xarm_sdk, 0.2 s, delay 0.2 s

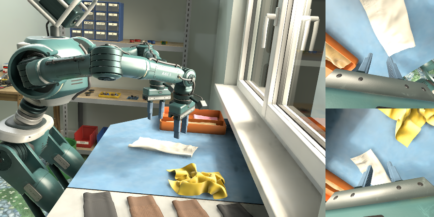R 536 -143 847, 1 11 -99, -47 -88 -10, 42. L 428 49 840, -1 -5 -100, -81 -59 4, 42. Base. Camera 521 -1224 1242, -5 96 -28, 100 7 6
right.set_servo_cartesian([535.9, -142.9, 846.6, -174.1, 2.3, -27.7])
right.set_gripper_position(325)
left.set_servo_cartesian([427.5, 49.0, 839.7, 177.7, -2.1, -53.7])
left.set_gripper_position(324)
base.move(0.0, 0.0, 0.0)

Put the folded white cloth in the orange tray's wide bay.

right.set_servo_cartesian([522.6, -144.6, 845.4, -171.9, 0.5, -11.0])
right.set_gripper_position(348)
left.set_servo_cartesian([435.4, 45.1, 837.8, 178.2, -2.2, -61.6])
left.set_gripper_position(358)
base.move(0.1, 0.1, 0.0)
